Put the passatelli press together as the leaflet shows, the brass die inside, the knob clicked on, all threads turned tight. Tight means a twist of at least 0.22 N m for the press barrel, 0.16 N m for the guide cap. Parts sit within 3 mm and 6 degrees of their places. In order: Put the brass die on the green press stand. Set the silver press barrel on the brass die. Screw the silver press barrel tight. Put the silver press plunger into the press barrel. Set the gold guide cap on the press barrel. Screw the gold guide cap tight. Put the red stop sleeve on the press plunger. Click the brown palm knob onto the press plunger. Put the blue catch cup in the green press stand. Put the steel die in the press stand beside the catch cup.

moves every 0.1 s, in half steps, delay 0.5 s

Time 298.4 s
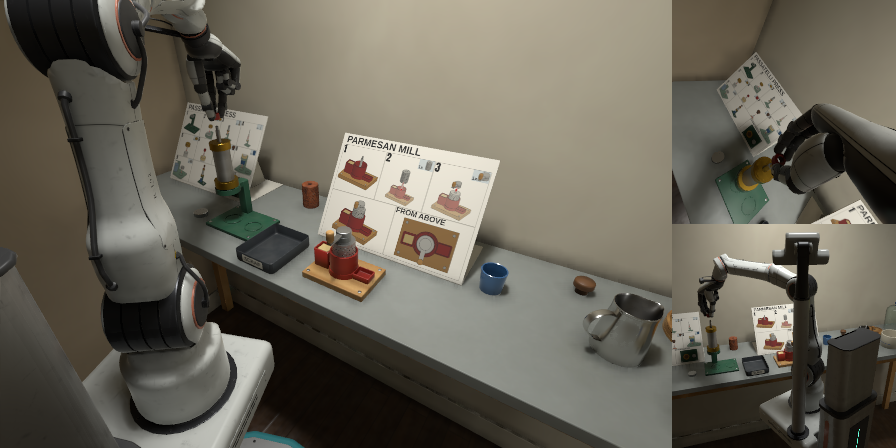C531 R418558491499600500507500600015t522548676i534586678m509583677r486561579l469560572e433506355

R501510496
R502508499
R501508498
R501508498
R501508496
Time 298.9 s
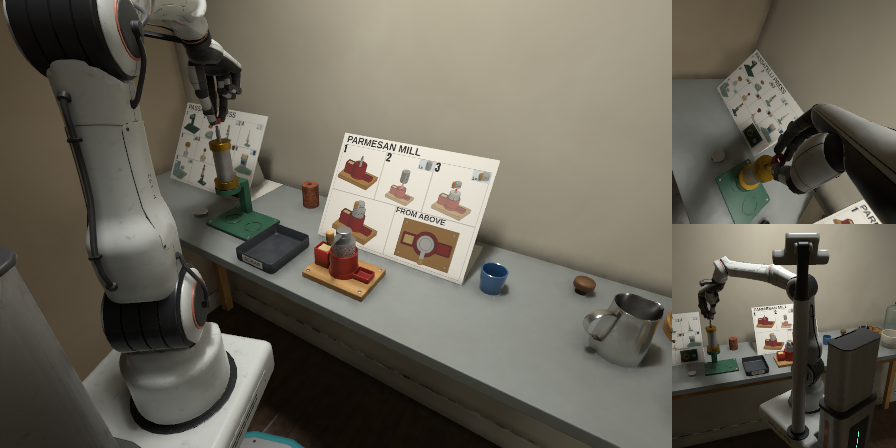C531 R418561491499600500507500600015t522548676i534586678m509583677r486561579l469560572e433506355

R503510497
R502510499i498493498m499496499
R501508498
R501510498
R501508498
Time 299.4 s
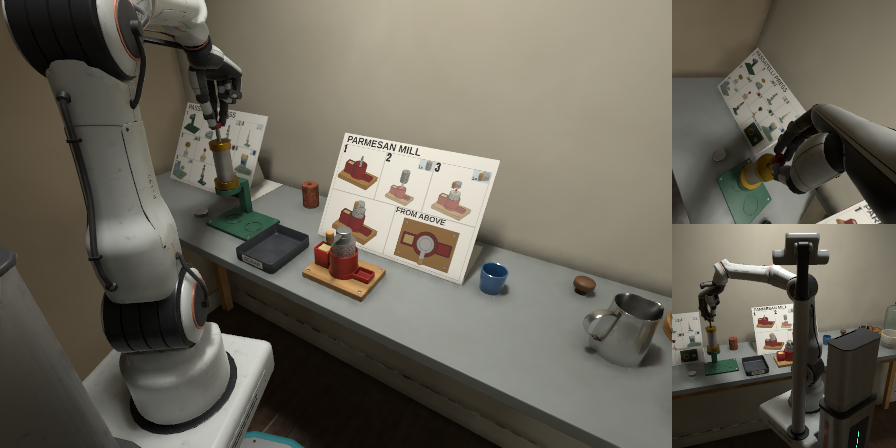C531 R418563490499600500507500600015t522548676i534586678m509583677r486561579l469560572e433506355

R502510499
R501508498
R501508496
R501508496
R502510499
